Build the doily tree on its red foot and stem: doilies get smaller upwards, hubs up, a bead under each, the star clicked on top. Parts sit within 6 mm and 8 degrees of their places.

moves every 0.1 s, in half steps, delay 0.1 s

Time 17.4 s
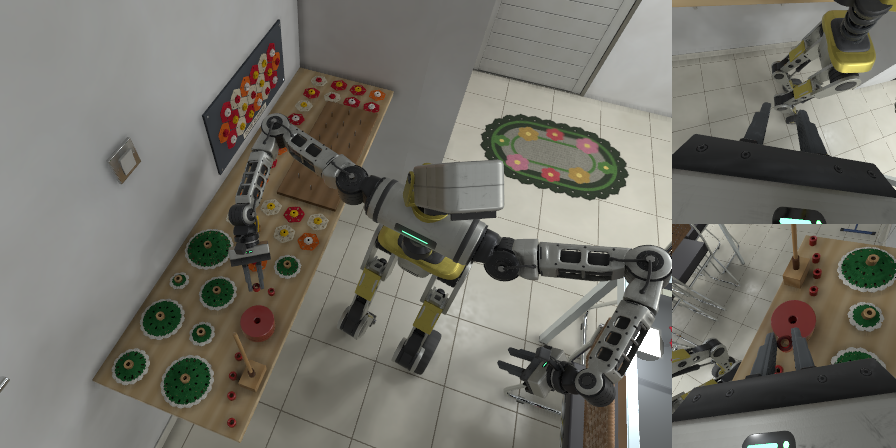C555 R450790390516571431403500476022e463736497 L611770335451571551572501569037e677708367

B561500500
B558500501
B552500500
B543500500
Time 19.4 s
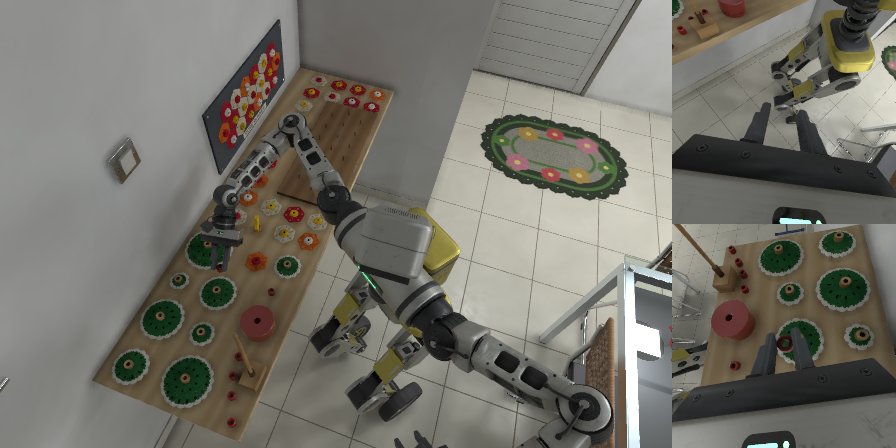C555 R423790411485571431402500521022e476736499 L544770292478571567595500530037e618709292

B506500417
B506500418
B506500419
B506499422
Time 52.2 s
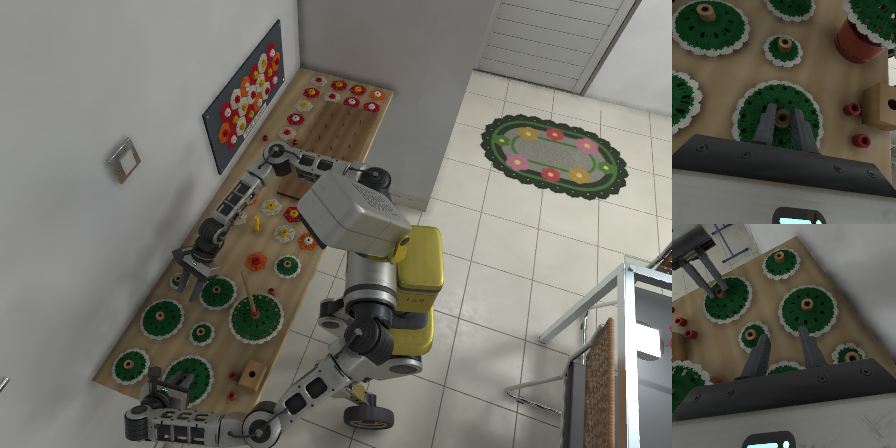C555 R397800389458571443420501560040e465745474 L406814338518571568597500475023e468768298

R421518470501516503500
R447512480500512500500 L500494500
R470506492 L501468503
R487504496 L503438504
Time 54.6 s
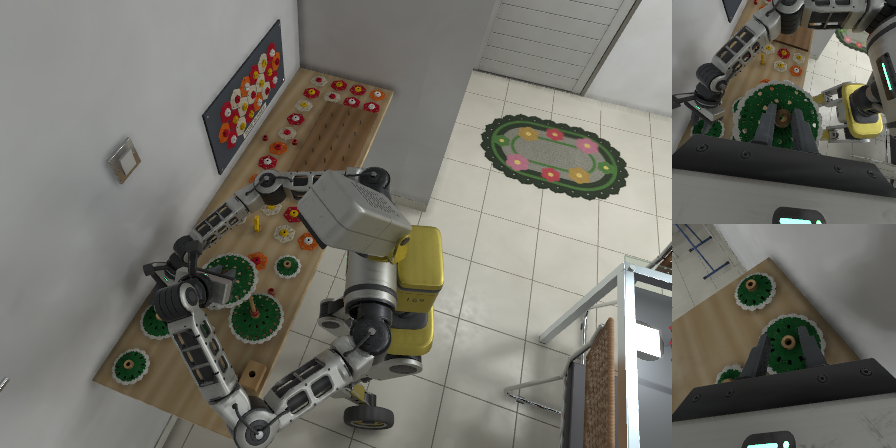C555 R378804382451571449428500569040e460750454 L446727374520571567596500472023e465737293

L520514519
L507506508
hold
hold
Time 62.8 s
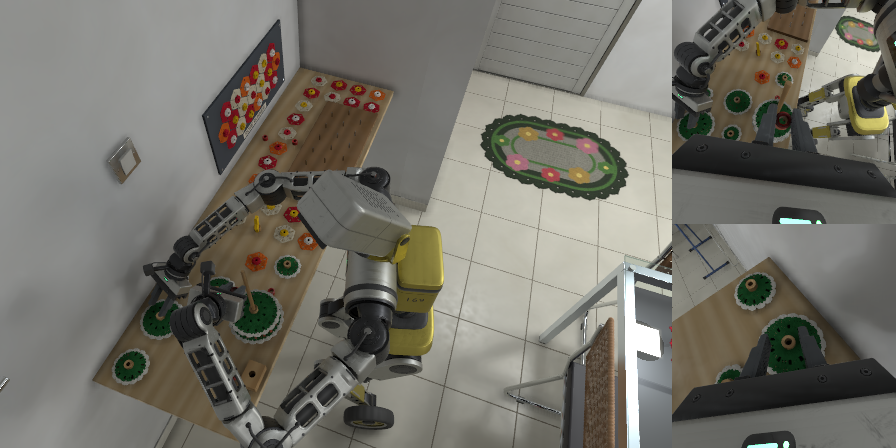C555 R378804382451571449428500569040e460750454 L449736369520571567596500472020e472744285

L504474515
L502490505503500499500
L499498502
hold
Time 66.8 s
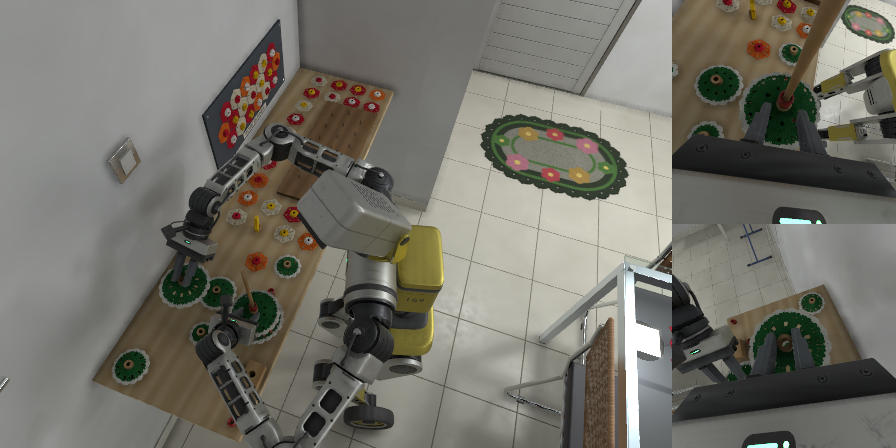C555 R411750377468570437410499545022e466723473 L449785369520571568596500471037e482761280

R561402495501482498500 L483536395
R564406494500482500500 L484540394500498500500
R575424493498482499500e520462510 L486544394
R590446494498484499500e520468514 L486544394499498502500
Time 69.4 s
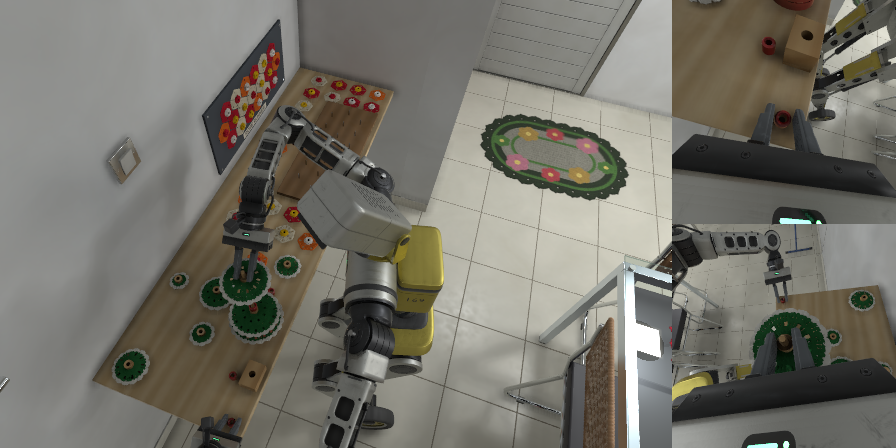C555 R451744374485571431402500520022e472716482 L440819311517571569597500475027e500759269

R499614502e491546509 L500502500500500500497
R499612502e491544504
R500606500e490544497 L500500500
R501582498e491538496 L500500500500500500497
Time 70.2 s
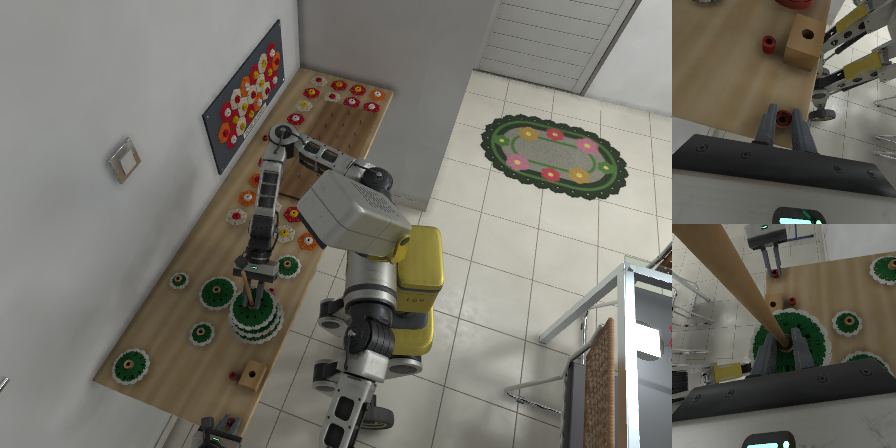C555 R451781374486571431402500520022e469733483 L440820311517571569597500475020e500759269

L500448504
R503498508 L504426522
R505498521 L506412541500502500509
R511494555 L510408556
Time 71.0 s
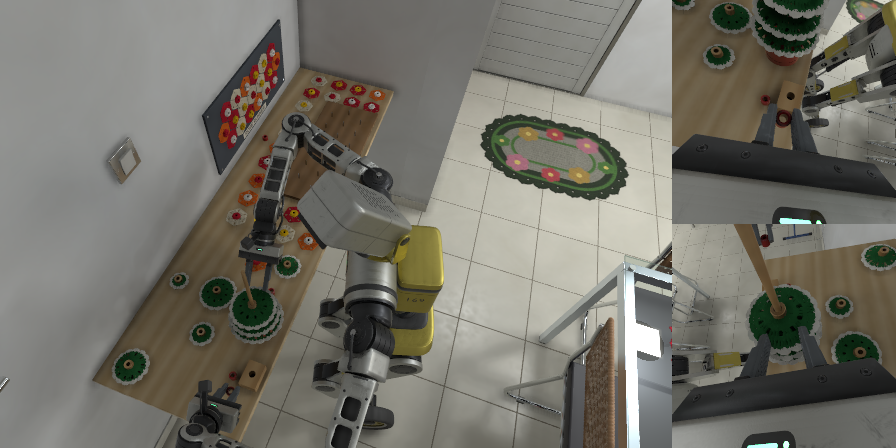C555 R452780390485571431402499520040e479734498 L443790326518571568597500474021e502752267

R424554540500502500500e502530505 L510410570
R408562523500504500500e483536485 L510410570500502500500
R404566517e475544474 L510412570
R406562513500504500500e473544469 L510410570
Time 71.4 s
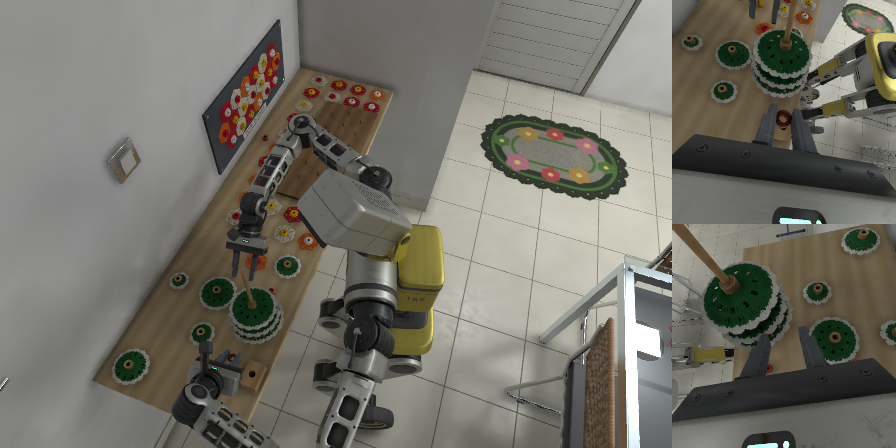C555 R438790400484570431403500522040e482741501 L445771341519571568596500473021e495751269

R412558514e474538467 L510408570503502499500
R431546512e478534469 L510410570
R452534507502502501500 L510412570
R474516503 L510410570500500500500
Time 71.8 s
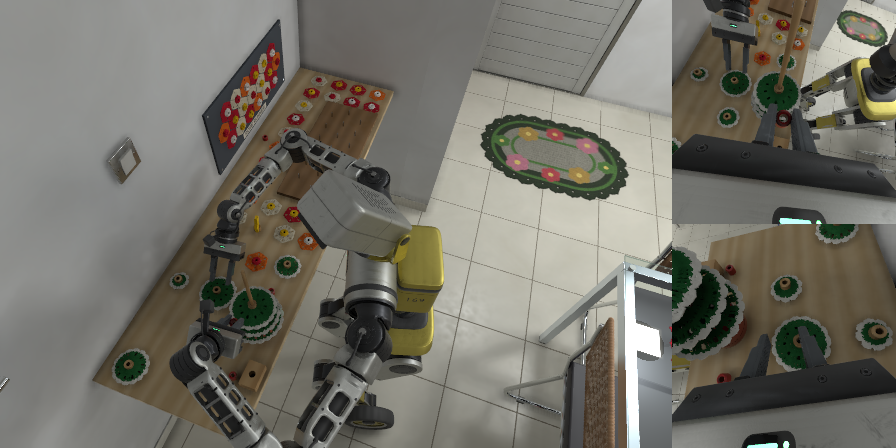C555 R420803403483570431403500524040e476749494 L447752356520571568596500472021e482749276

R488506501 L510416565500502500500
L507434553
L504454536
L503476517
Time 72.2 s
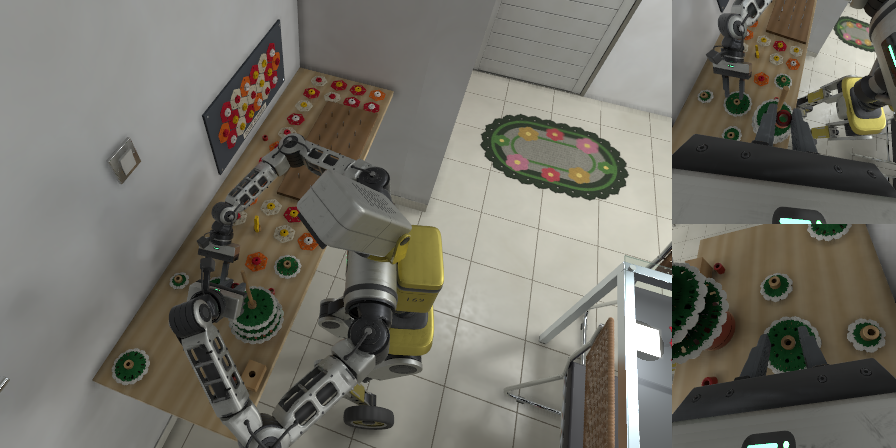C555 R417805404483571432403500525040e475751492 L449734369520571567596500471021e470741287

L501490507
hold
hold
hold
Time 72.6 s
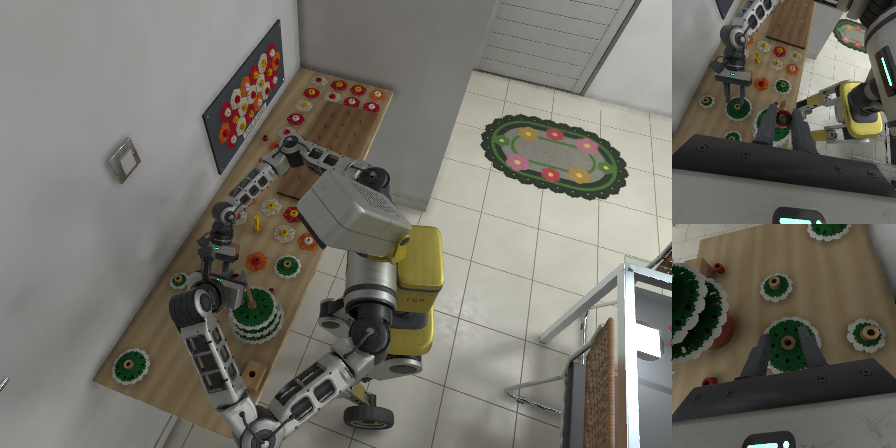C555 R417805404482571432403500525040e475751492 L449731372520571568596500471021e468740289

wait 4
R498516495500500500497 L504500511
R498532490500500500496 L507500521
R498540490 L509502531
R499538493500500500497 L509504536
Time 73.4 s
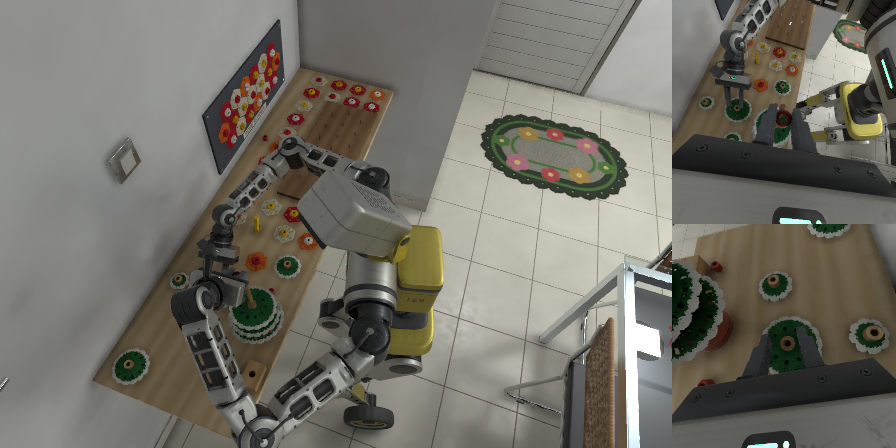C555 R416808403482571432403500525036e475753491 L450731374520571568596500471021e467739290

R498530495 L507506526
R499520497500500500497 L504508511
R500512500 L501512503
R500506500500500500497 L500516500
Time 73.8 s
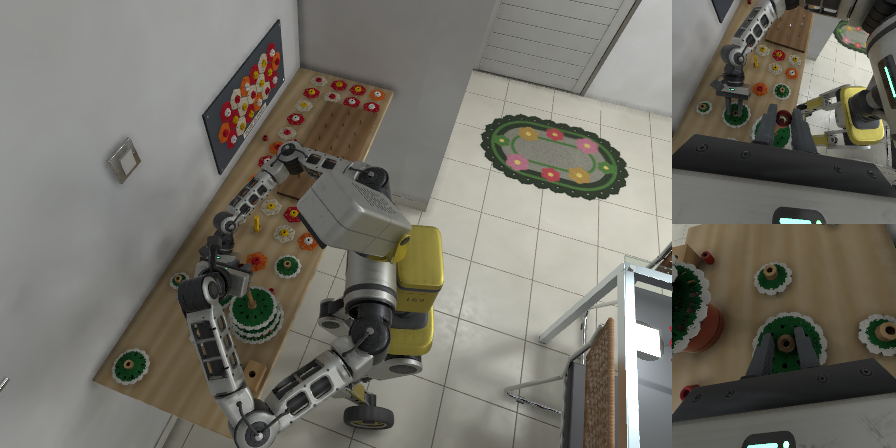C555 R416815401482571432403500525030e474756489 L451732379520571568596500471021e465740293

R500504500 L500522500
R500502500500500500497 L500530500
L500562500e516528481
L498594499e524542474
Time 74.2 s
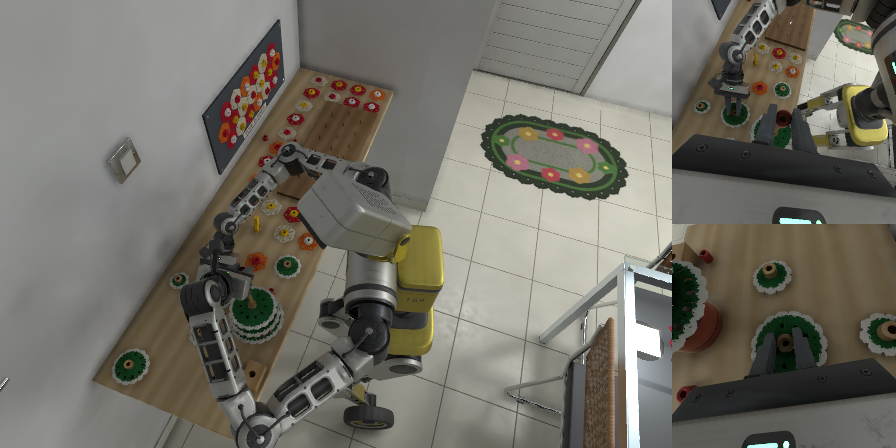C555 R416815401482571431403500525024e474757489 L451737379520571568596500471021e466742291

L498610499e530550472
L500612500
R500502500500500500497 L501612498
L501608498
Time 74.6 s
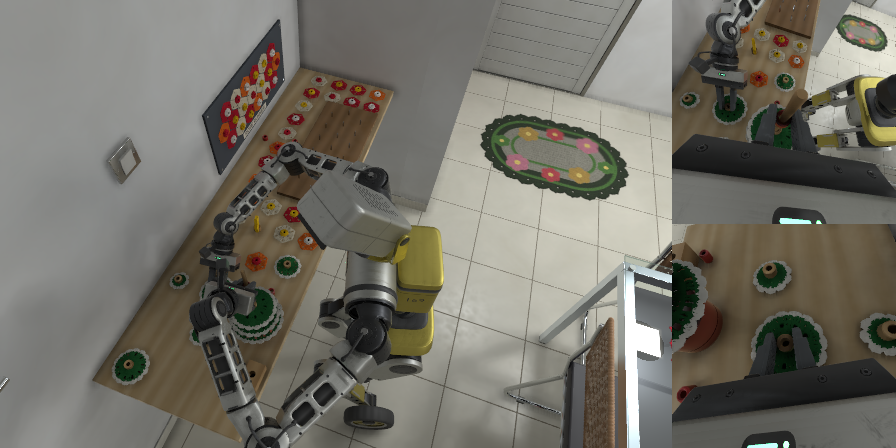C555 R416815401482571431403500525024e474757489 L451759379520571568596500471021e472752286

R500496500500500500496 L500582500
R501484498500500500509 L500552500
R504452497 L498526499
R506422496 L498510499500500500516
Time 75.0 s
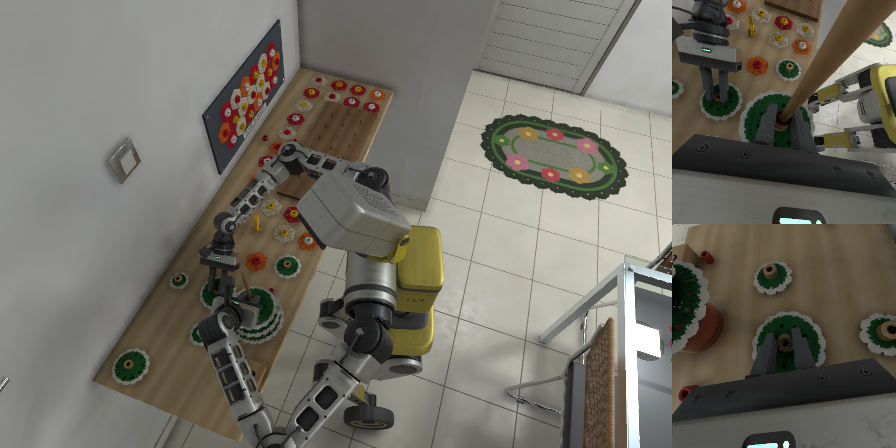C555 R416814401482570431403500525022e474757489 L451776379520571568596500471021e477759283

R512400490e498438513 L500502500
R519392485500498500500 L500500500
R525388481 L497498492
R526388479 L493496479
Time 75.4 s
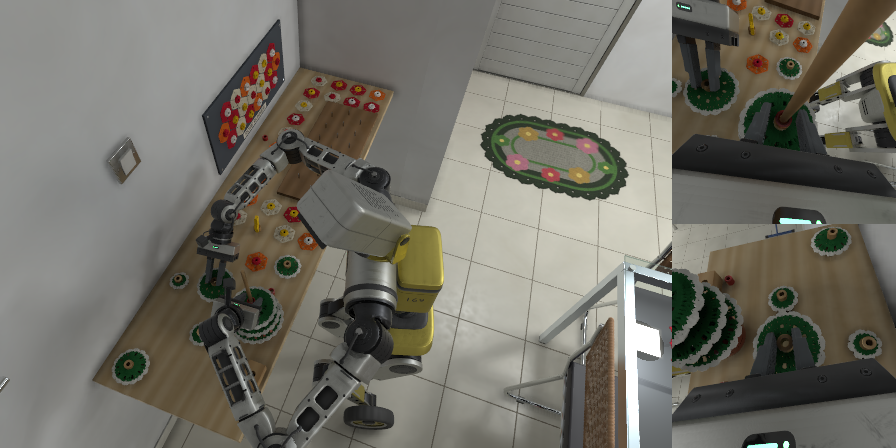C555 R419795400482571431403499524022e474745492 L451778379520571568596500471037e477760283

R526390479 L485496450500502500500
R526390479500498500500 L474500427500506500500
R525390481 L464520424500518500500
R525390481 L458544432500530500500
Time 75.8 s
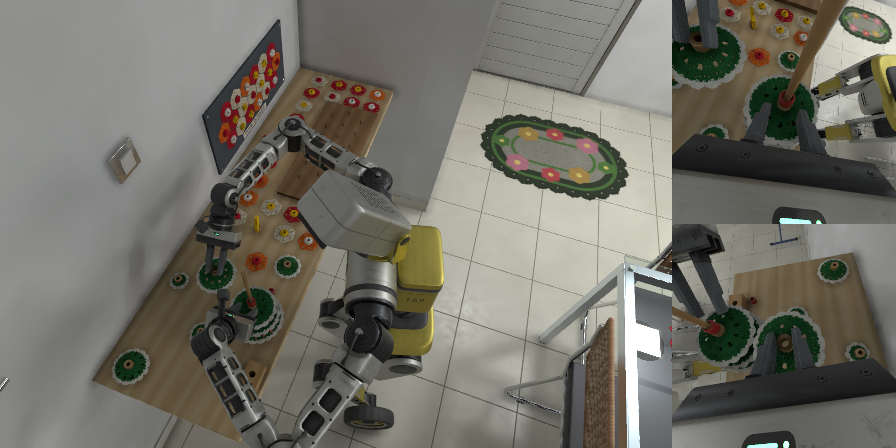C555 R424771395483571431403499524022e475733492 L448777370522571567595500469037e481758279

R525390481498498499500e503442486 L454558439500538500500
R526390479 L454562441499540502500
R526390479500498500500 L454564441497540501500
R526392479 L454564441497540501500
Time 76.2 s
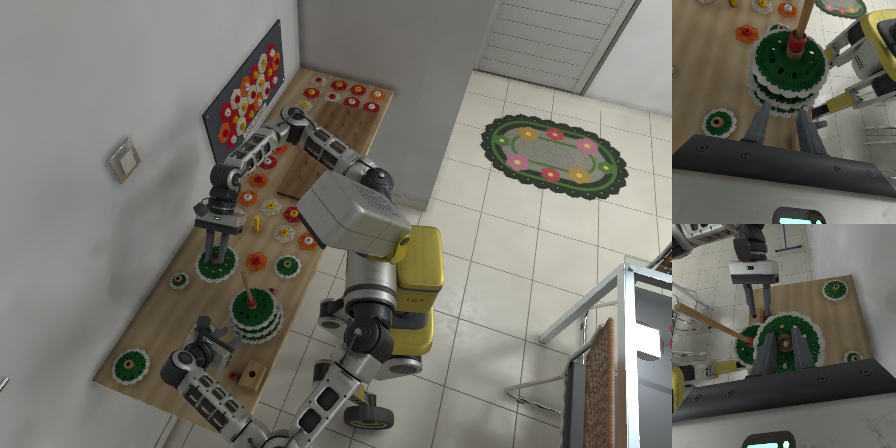C555 R430747391484570431403500523022e476721490 L439788356538570560585500447037e478762283

R535406471500498500500 L459566444499540502500
R547428463 L466566447500540500500e457494550
R562468453500498500500 L481564453498540499500e460484545
R570504445 L492560458497540501500e470484538
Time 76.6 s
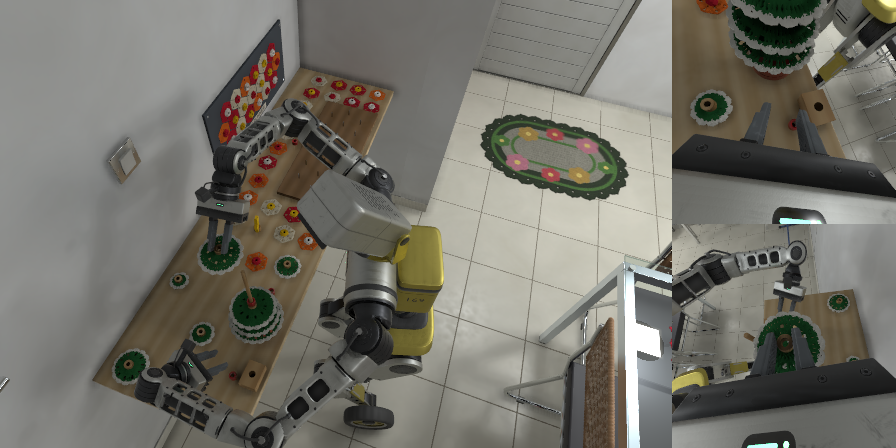C555 R437727385484571431402500522022e476711485 L430802343554570547566500425037e469763294

R560522452500498500500 L500552469498532504500
R544520466 L504538479499524502500
R524512483 L504522491499514502500
R510506494 L504510497499506502500e497496501
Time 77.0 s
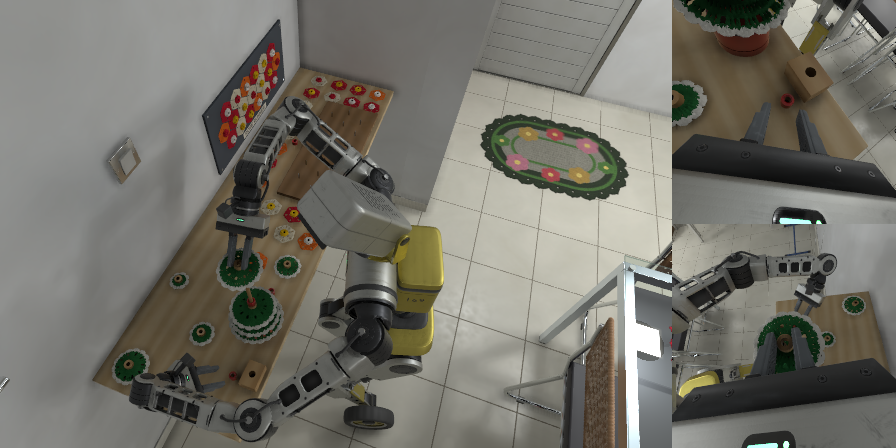C555 R450730376485571431402499521022e477707481 L430813336563570533546500411037e464762300

Le497488496
L500500500500500500500
hold
R500500500
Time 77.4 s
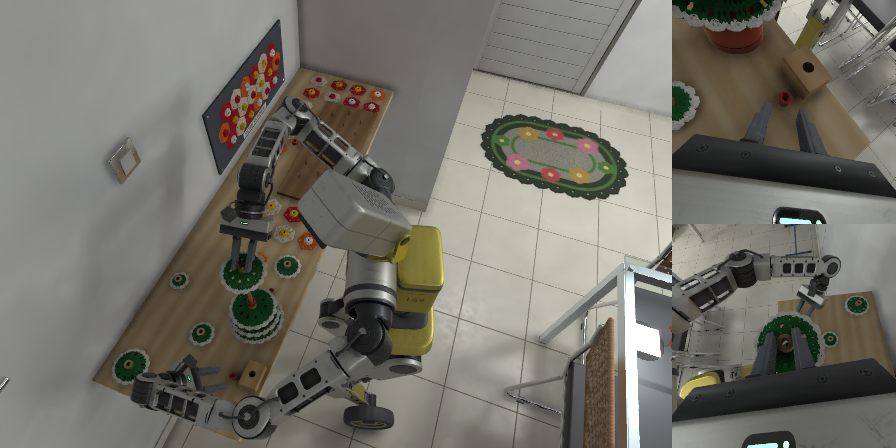C555 R451730375485571431402499521022e476707481 L430814336563571531543500410037e464761300

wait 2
R498506499 L511508505500500500497
R498512499 L522516513500500500496
R499516497 L530520515
R498514499 L530520515500500500497
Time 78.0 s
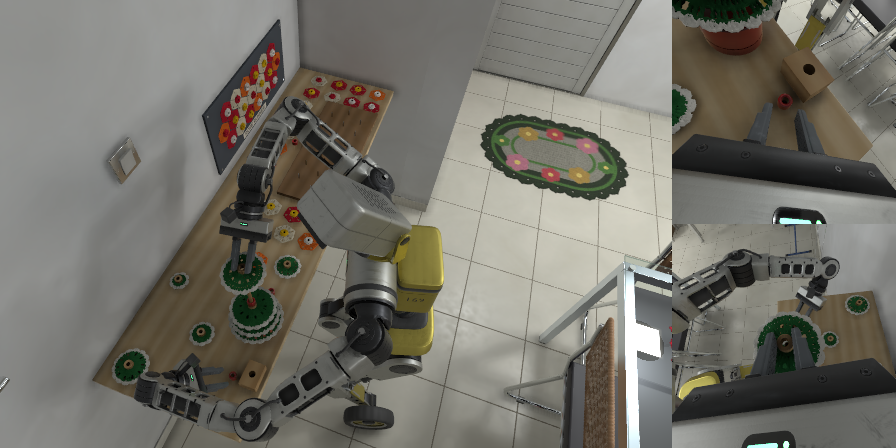C555 R451732375485571431402500521022e476707481 L432816337564571531543500410033e465762299

R500512500 L523516512
R500514500 L516510508500500500497
R500542500e499510506 L509504504
R500574500e495522511 L505504503500500500497
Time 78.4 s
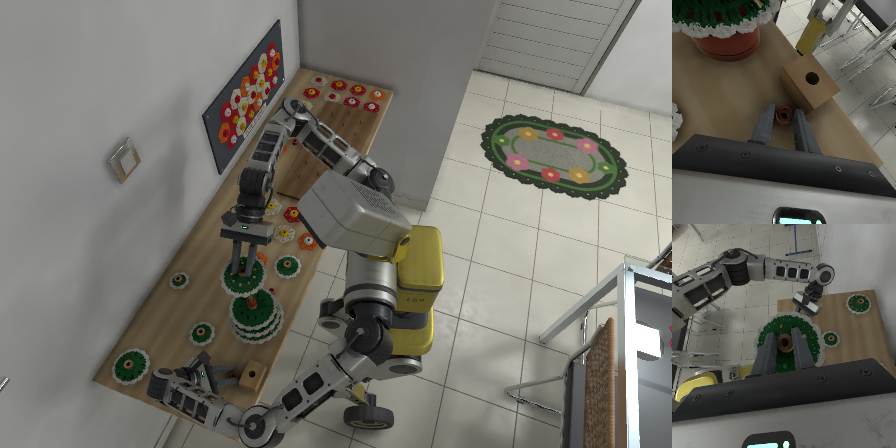C555 R451734374485571431402499521022e476708482 L438819340563571531543500410027e468764296

R499598502e489532508
R499608502e487536507 L502502501500500500497
R500612500e486538502
R500606500e485538499
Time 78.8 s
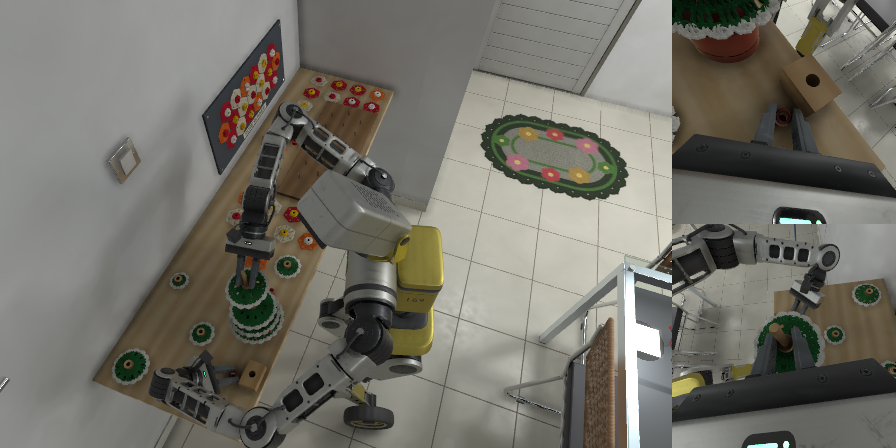C555 R451754375485571431402500521022e474714483 L438819340563571531543500410022e468764295

R500582500e487530496
R500552500e491520496 L500498500
R500526500e496512500 L500480500500500500496
R500512500500500500515e498504499 L502456501500498500509
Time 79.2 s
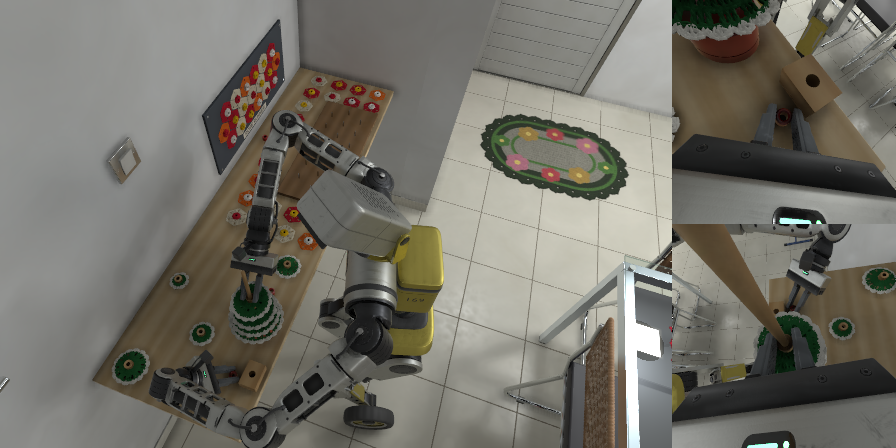C555 R451771374485571431402500521022e471721483 L438819340563571531543500410022e468764295

Re500498500 L504428511500492500500
R501500503 L507408521500486500500
R504496522 L511398532501478498500e513462469
R510496547 L514394538501470498500
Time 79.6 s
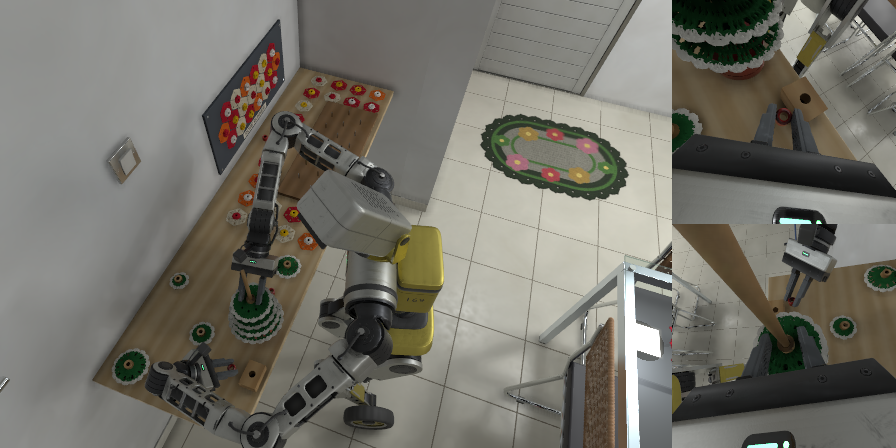C555 R451773374485570431402500520037e471721483 L439806343561571534548500412022e469759291

R515496577 L514392543501468498509
R521502596 L514392543501468498500
R521530591 L514394543501468498500
R519562574501502498500e553534560 L515394541500468500500
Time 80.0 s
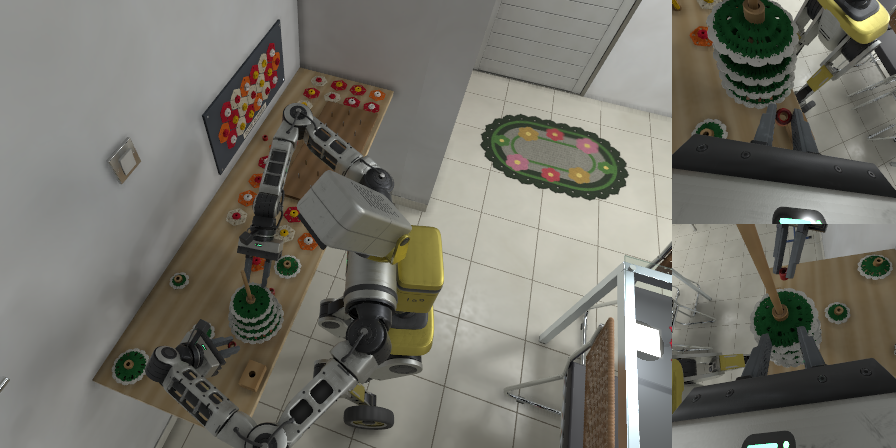C555 R454772389485570431402499521037e480724497 L442783351553571547567500425022e473752285

R513590549501504498500 L515394541500468500500
R512606530 L514394543501466498500
R510612521500504500500 L514394543501466498500e501454494
R508606520 L514394543500468500500
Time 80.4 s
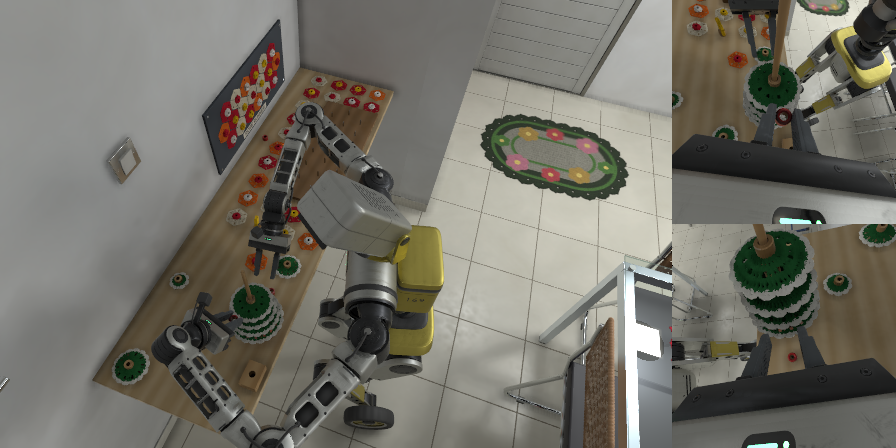C555 R457790401484570431403500522037e488733506 L445760360540571558583500444022e474744282

R505582516 L513398540502470501500
R504558511500502500500 L512404538503470499500
R502530505 L510426530501476498500
R501512503 L508450520500484500500
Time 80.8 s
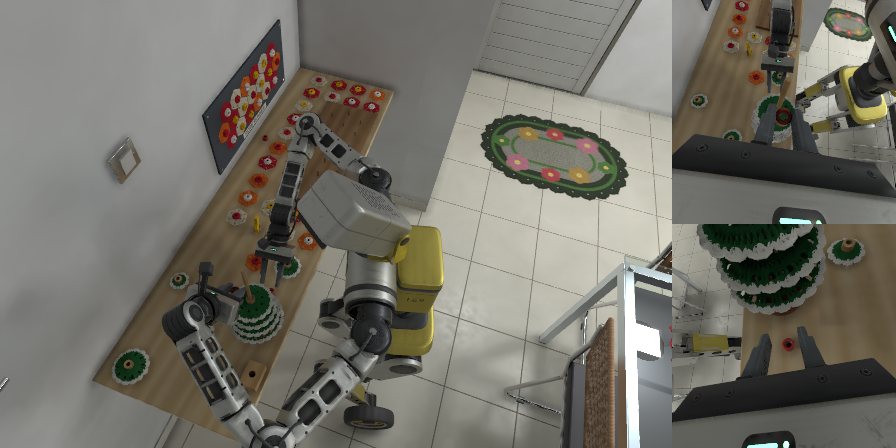C555 R459808404483570431403500524037e489743506 L448738369525571566593500464022e474734283

R499504502 L504474511
L500488504
hold
L500500500500498500500
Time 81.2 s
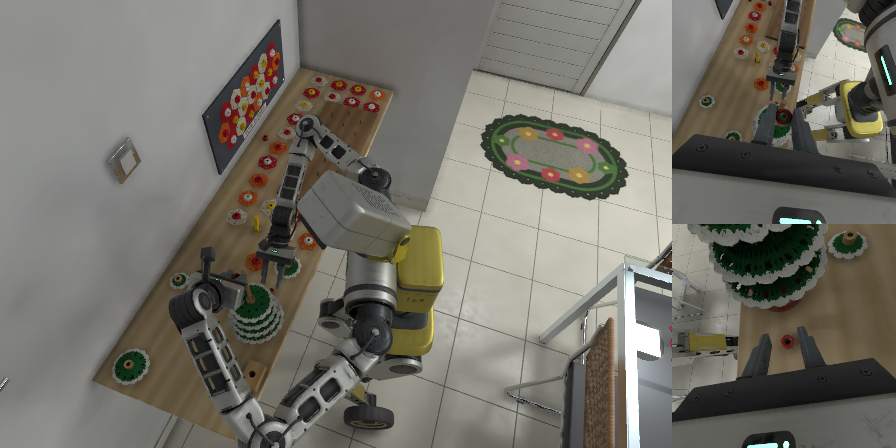C555 R459810405483570431403500525037e489745507 L449731372520571568596500471022e473731285

hold
hold
hold
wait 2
L502500510500500500507
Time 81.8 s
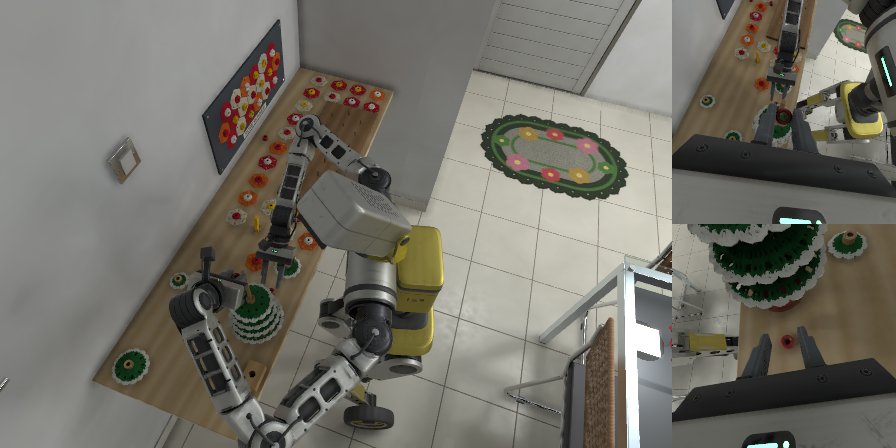C555 R459809405483570431403500525037e489745507 L449731372520571568596500472022e473731284

L505500521
L509502531
L511504532
L508508524
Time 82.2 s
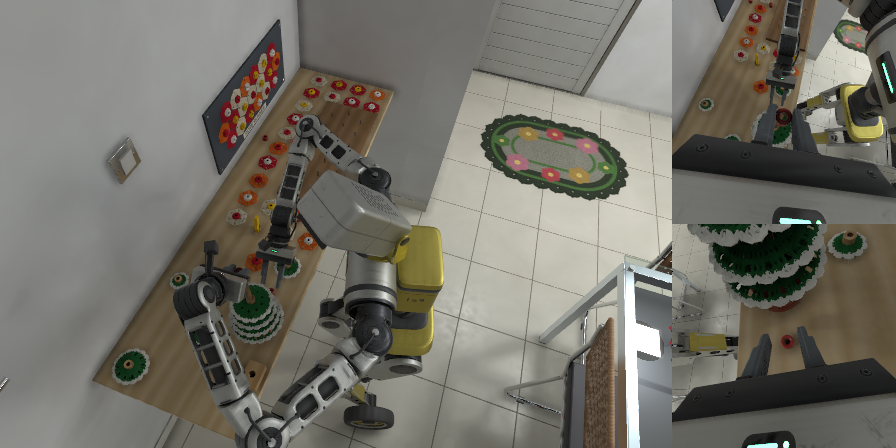C555 R459809405483570431403500525037e489745507 L451731377520571568596500471022e471730286

L504508511
L501512503
L500520500
L498536499
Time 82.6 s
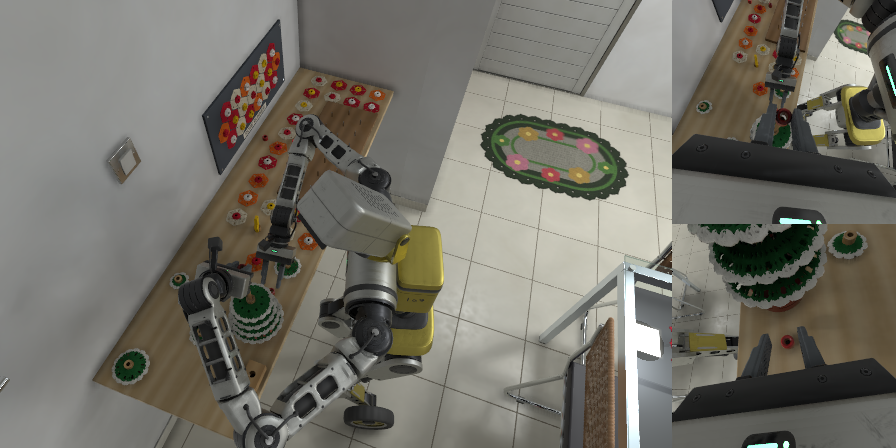C555 R459809405483570431403500525037e489745507 L451733379520571568596500472022e470731287

L498554499
L500582500
L500602500e518540478
L499610497e522538478
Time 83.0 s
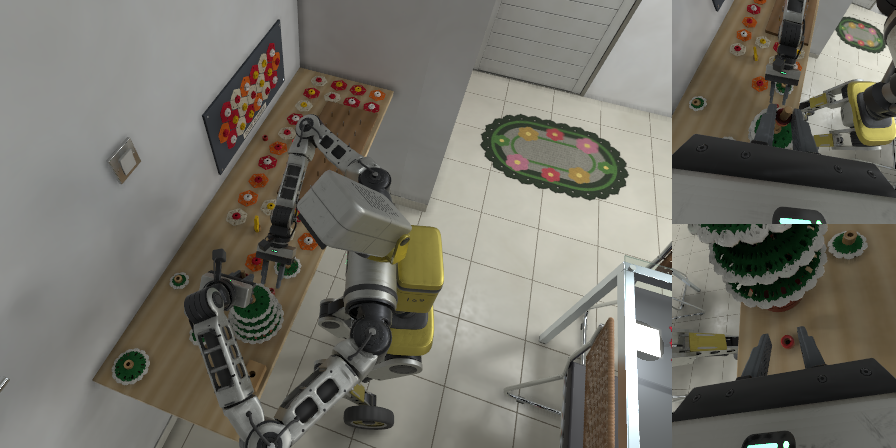C555 R459809405483570431403500525037e489745507 L451747379520571568596500471022e472736284

L501606498
L500582500
L500552500
L500526500
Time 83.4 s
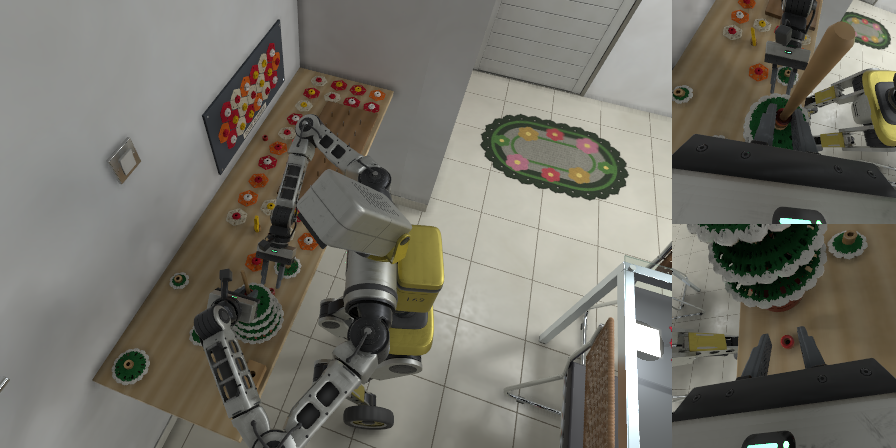C555 R459810405483570431403500525037e489744506 L451767379520571568596500471022e476744281

L500512500500500500518
hold
hold
hold
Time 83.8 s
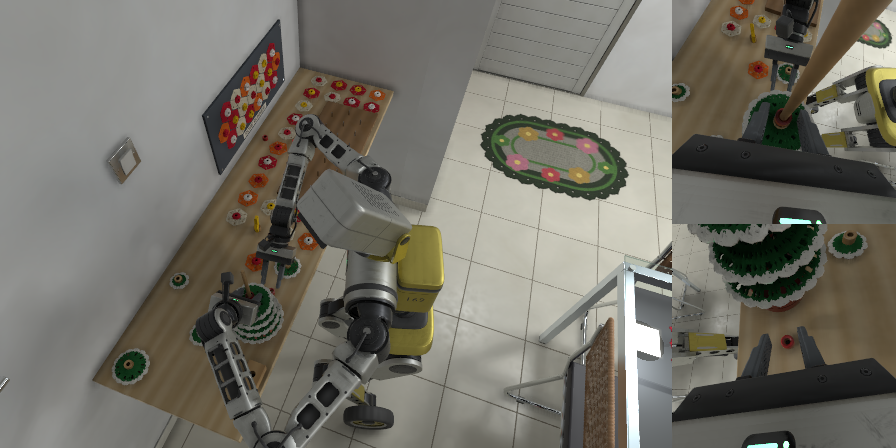C555 R459809405483570431403500525037e489744506 L451770379520571568596500471040e476746281

L499498497
L496498487
L489496472
L478496451500498500500
L464498437500494500500
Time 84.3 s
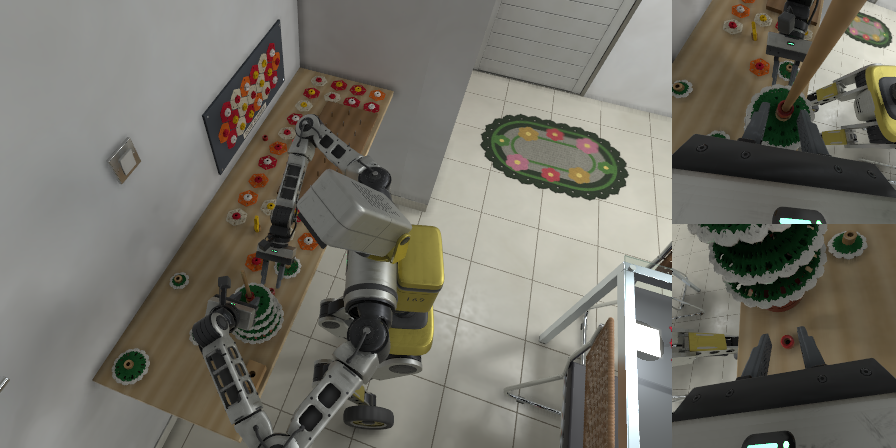C555 R459809405483570431403500525037e489744506 L450769375520571568596501471040e478745279

L438514445500482500500
L414532461500470500500
L400544472498464499500
L394546474500462500500
